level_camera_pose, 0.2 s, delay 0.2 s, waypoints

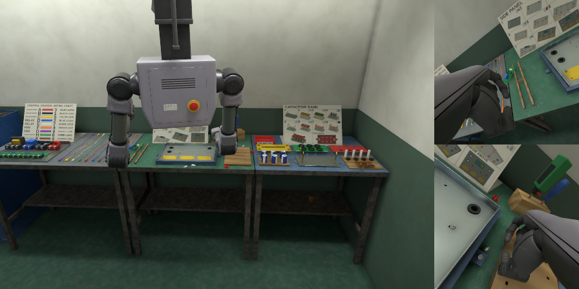R 39 784 1690, -1 100 5, 5 -5 100, 8, tips 16 30 108, 22 63 110, 5 43 74, -11 40 66, -27 38 60. L -541 592 1501, 0 100 0, 17 0 -99, 6, tips 16 -31 108, 22 -61 109, 5 -43 74, -11 -40 66, -27 -38 60. Base. Camera 1599, 0 40 92, 100 1 0
R510696673499600505505495600008t500500500i500500500m500500500r500500500l500500500 L365648625500600500517500401006t500500500i500500500m500500500r500500500l500500500 B500500500

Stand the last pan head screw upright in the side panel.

R506698672489599496508505600006t500502500i500497499m500500499r500500499l500501500 Lt500499500i500501500l500500499
